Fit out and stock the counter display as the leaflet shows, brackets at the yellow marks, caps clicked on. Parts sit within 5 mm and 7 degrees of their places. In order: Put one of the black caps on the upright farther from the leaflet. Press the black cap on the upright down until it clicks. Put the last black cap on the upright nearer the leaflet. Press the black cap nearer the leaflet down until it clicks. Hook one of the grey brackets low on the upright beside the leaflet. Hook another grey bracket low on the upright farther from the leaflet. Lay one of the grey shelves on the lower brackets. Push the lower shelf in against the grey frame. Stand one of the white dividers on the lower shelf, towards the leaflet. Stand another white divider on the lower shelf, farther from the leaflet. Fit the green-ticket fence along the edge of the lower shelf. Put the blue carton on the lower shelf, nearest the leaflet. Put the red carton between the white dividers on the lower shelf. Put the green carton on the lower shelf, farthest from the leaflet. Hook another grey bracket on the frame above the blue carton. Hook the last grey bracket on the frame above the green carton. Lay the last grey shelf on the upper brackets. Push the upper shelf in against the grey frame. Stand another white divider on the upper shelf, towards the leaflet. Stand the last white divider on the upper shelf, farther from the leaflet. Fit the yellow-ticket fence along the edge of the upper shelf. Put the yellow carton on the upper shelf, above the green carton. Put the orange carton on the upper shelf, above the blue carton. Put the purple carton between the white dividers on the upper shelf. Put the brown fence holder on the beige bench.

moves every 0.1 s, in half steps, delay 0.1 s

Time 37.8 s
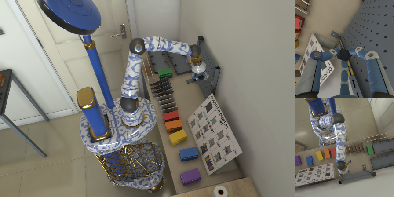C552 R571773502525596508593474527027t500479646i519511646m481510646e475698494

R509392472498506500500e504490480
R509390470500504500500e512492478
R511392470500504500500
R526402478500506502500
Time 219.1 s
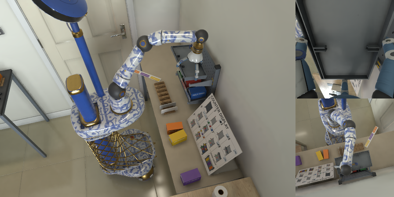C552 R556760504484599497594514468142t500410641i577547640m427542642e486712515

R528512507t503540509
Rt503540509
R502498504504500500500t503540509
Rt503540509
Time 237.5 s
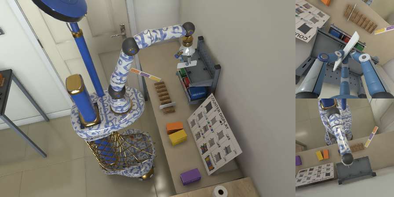C552 R549749511502600500479500598000t500491646i506504645m495504646e470693489

R556532511
R532534505
R512522502
hold
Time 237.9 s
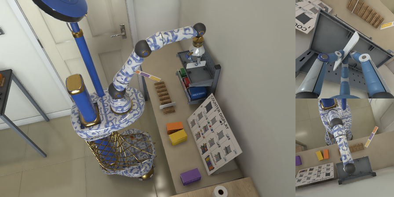C552 R562755514501600500479500598000t500491646i506504645m495504646e483701493

Ri482483484m519482482
hold
R502502500
R506508498500500502500
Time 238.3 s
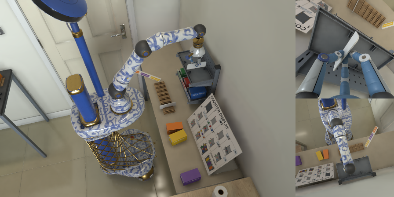C552 R562756514502600500479500598000t500491646i506504645m495504646e483701493

R512516496498500504500
R512520498
R506520500
R502516500500500498500
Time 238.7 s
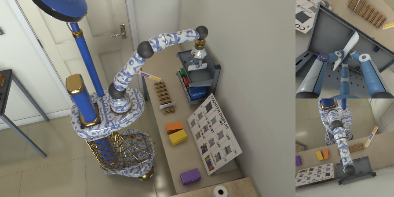C552 R564759513500600500479500598000t500491646i506504645m495504646e486703493

R504512500500500496500
R502508502502500494500t500523485i483483485
R498504500502500494500
R496504498502500494500
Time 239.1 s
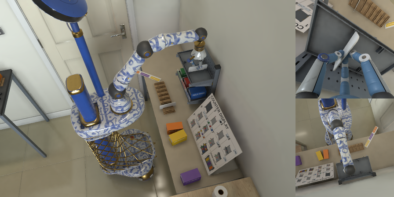C552 R565762514503600500479500598000t500491646i506504645m495504646e485702493

R498506498502500494500m518482483
R498504500502500492500
R496504500
R496502500500500496500
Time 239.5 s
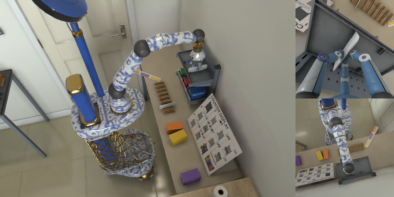C552 R564763513507600501479500598000t500491646i506504645m495504646e481700492

hold
hold
hold
Rt500518489i486489490m514486488
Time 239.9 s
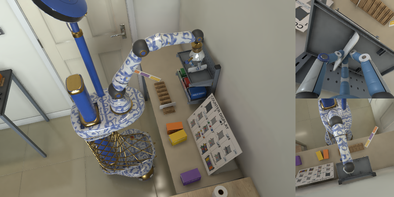C552 R564763513509600501479501598000t500491646i506504645m495504646e480699492

Rt500506497i495495497m505495497
Rt500499500i501500500m499500500
Rt500499500i501500500m499501500
Rt500499499i502501499m499501499
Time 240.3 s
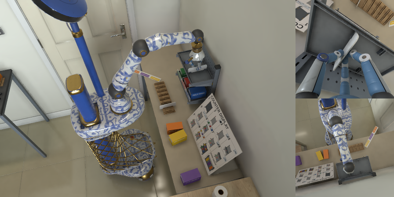C552 R564763513509600501479501598002t500489647i507505646m494505646e480699492

Rt500499499m498501499
Rt500495499i505503500m494503500
Rt500494500i507504501m493503501
Rt500496500i506503501
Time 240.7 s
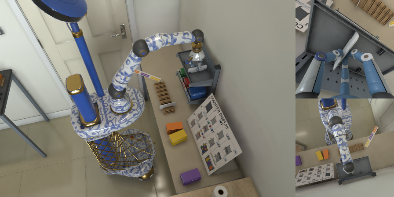C552 R564763513509600501479501598010t500485646i510506645m490507646e480699492

Rt500499500i503501501
R500496500
R500480500m499500500
R494462498t500499500i501500500m498501500
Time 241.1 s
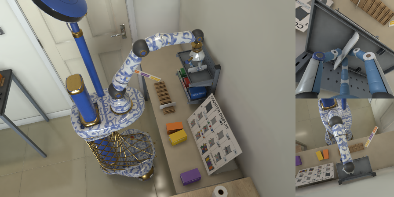C552 R564763513509600501479501598018t500483646i514508646m486508647e480699492

R470454493
R442454487
R416462482
R402476478
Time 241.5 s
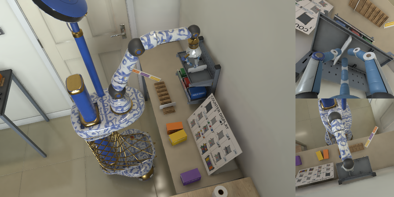C552 R556754512509600501479501598020t500482646i515509646m484509647e474695490

R402506476
R410536476500498502500
R426568479
R442586481
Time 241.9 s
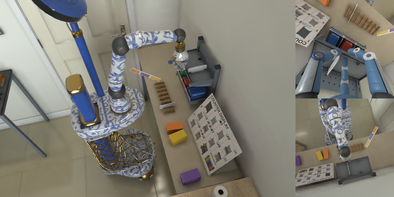C552 R535760506509600502478500598020t500482646i515509646m484509647e451686484

R450596483
R454596483
R452598483
R454596483500498500500
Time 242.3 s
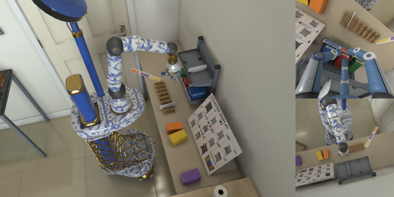C552 R526777503509600502478500598020t500482646i515509646m484509647e448685483

R456596483
R458600483
R468602487
R478604490
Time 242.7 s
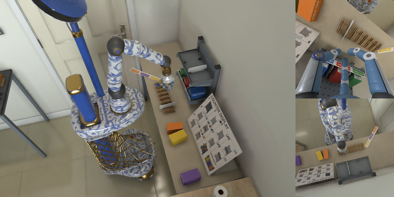C552 R517798500509600502477500597020t500482646i515509646m484509647e448686483

R488608496
R494608498
R498600500
R500588500
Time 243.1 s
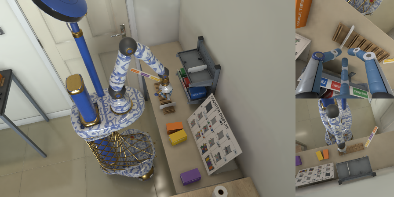C552 R514821499508600502477500597020t500482646i515509646m484509647e463690487

R500566500
R500544498
R498520498
hold
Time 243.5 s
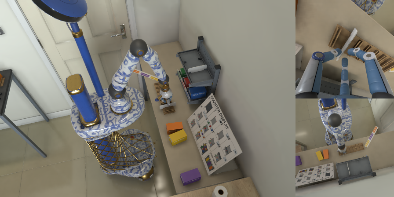C552 R514834499508600502477500597020t500482646i515509646m484509647e477696490

hold
hold
R500512502
R498526504
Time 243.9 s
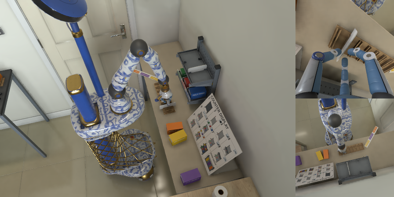C552 R514834499509600502477500597020t500482646i515509646m484509647e477697490

R498532504
R500530502
R500526500
R500520500
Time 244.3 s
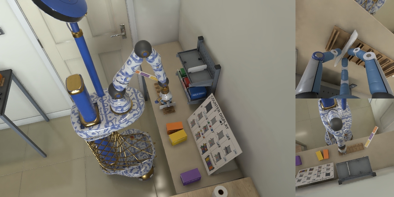C552 R514840499509600502477500597020t500482646i515509646m484509647e482700492

R498512500
hold
R500500500
Rt500502500i498499500m503498500
Rt500505500i496498500m504497500
